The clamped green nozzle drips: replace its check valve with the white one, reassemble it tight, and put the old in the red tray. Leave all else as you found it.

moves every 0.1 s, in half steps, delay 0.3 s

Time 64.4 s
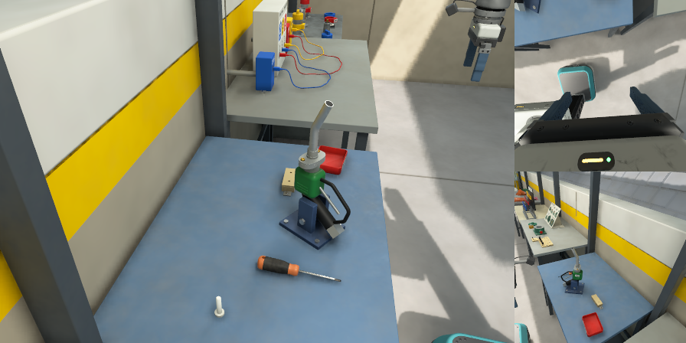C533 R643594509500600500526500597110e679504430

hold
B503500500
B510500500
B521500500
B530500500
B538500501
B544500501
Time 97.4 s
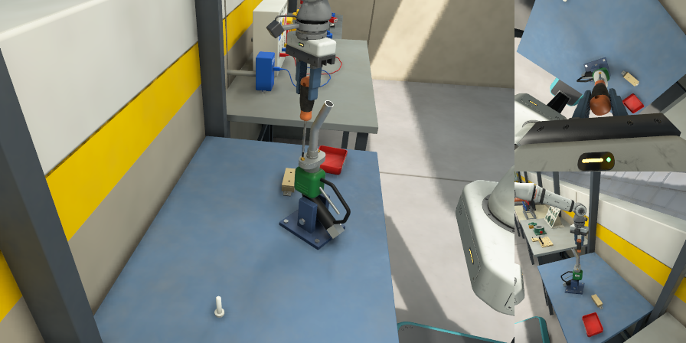C533 R528591462500600500467501594033e613508433

R502500500500622500500
R504498499500624502500
R504498501500624502500
R501500502498622500500
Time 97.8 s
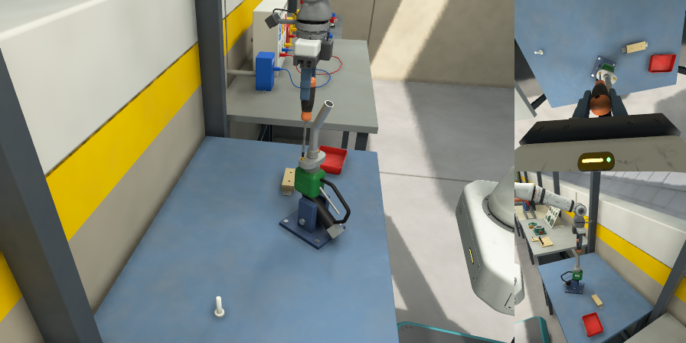C533 R528591462500600500551500586033e613508433

R501500502498622500500
R502500499500624500500
R502498499500624500500
R501498496500622500500
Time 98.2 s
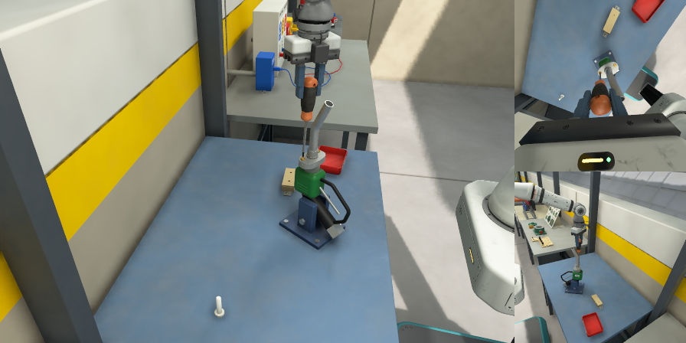C533 R529591462500600500599500515033e613508433

R500500498500622500500
R500500498500622500500
R503500497500622502500
R502502499500616502500
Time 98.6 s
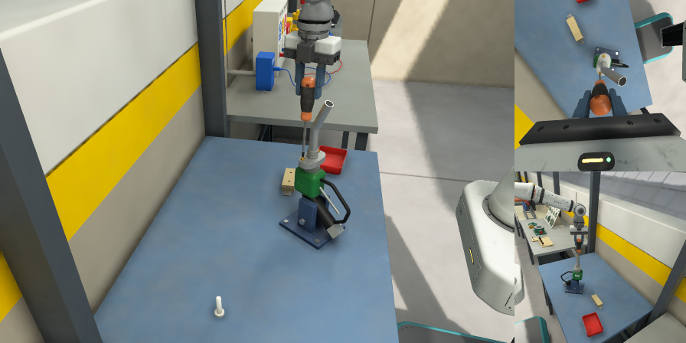C533 R529591462500600500575500433033e614507433

R500508498500574500500
R500512500500522500500
R500510502500456500500
R501508502500406500500
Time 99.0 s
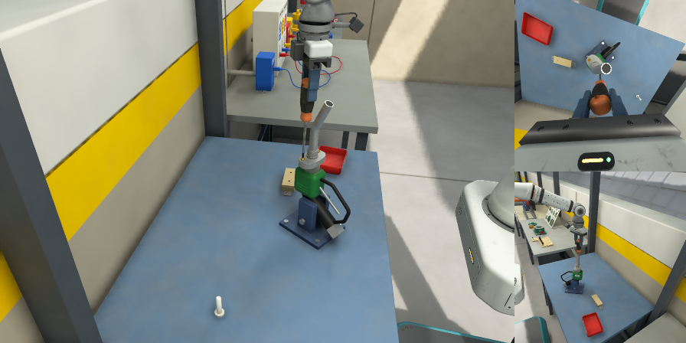C533 R529591462500600500501500400033e614507433

R498508501500382498500
R497508503500376498500
R499508504500374500500
R500508502500374500500
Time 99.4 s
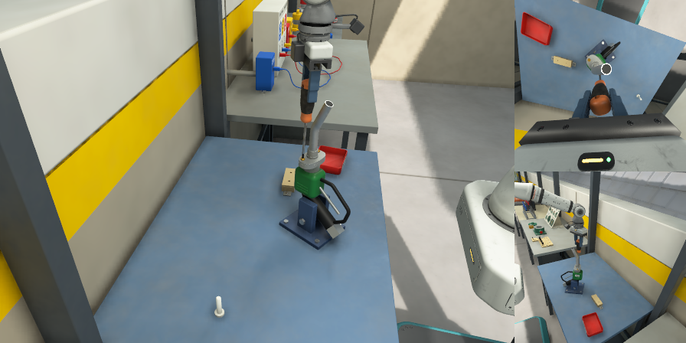C533 R529592462499600500538500408033e614507433

R500508500502374500500
R500506500502376500500
R497506503500376500500
R496506501500376498500
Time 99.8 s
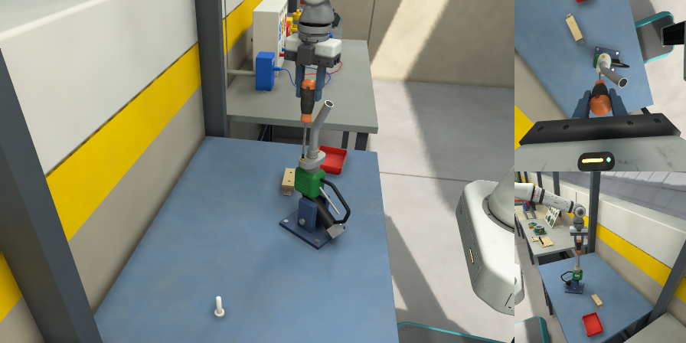C533 R529592462500600500596500471033e614507433

R494506501500374498500
R499506498502374500500
R496506499500374500500
R498506500500376500500
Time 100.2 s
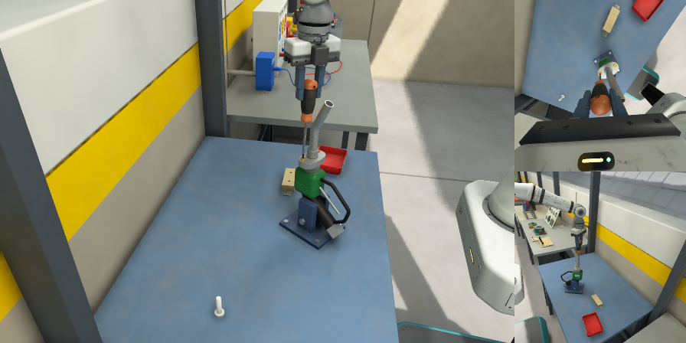C533 R529592462500600500584500555033e613508433

R498506500500376500500
R499506498500374500500
R499506496502374500500
R499506496502376500500
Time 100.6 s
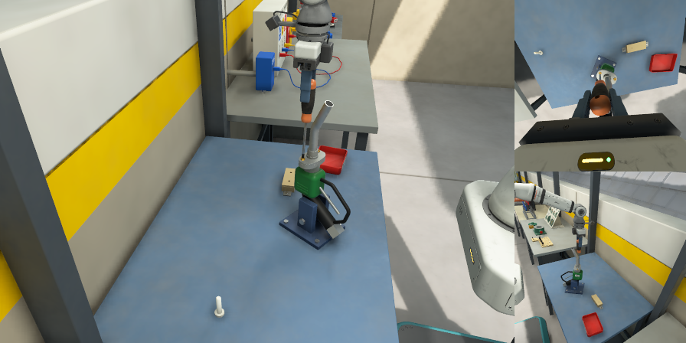C533 R528592462500600500511500599033e613508433

R500506498500376500500
R500506498500374500500
R502506499500374500500
R502506499500376500500
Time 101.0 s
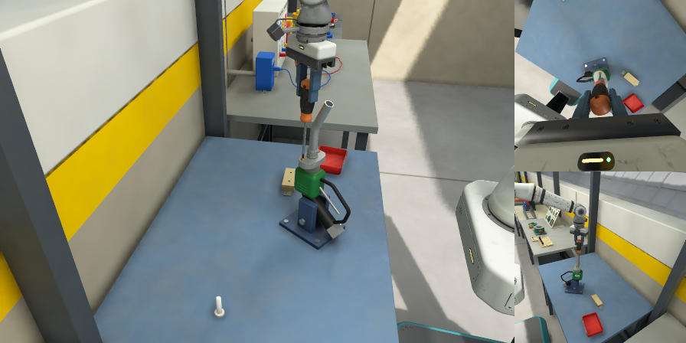C533 R528592462500600500430500572033e613508433

R502506499500376500500
R502506500500374500500
R502506500500374500500
R504506501500384500500
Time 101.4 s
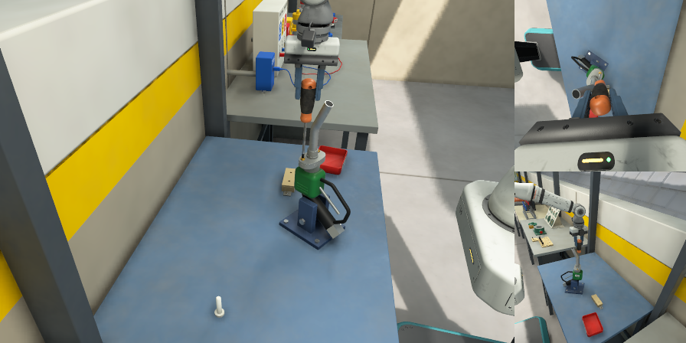C533 R529592461500600500400500492033e614507433

R498506500500424498500
R499506498500468498500
hold
hold
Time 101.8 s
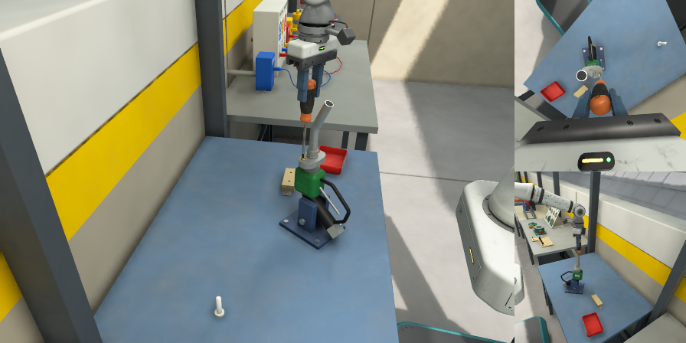C533 R529592461499600500438500421033e614507433

R500498500
R500490502498506500500
R501490502498548501500
R501494502498594501500
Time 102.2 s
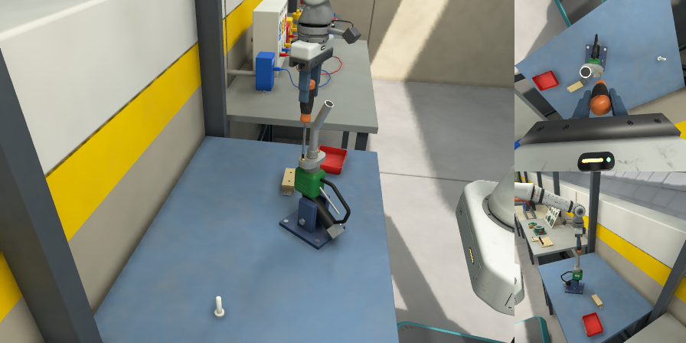C533 R529592461500600501443501418033e614507432

R499498498500618500500
R494498499500622498500
R498498500500622500500
R498500501500622500500
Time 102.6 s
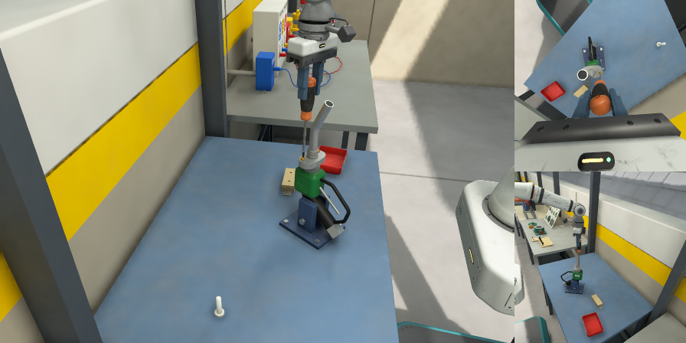C533 R529590462500600499414499450033e614507433

R498500500500622500500
R497500503498622500500
R499500504498622500500
R501498502500624500500
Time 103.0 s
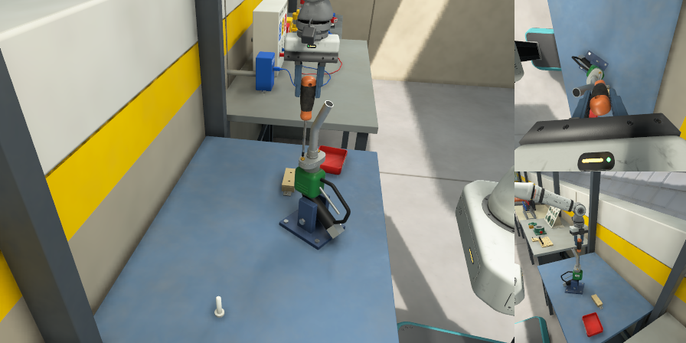C533 R528590461500600500406500534033e613508433

R502500500500624500500
R502500500500622500500
R501500502500622500500
R500498502500622500500
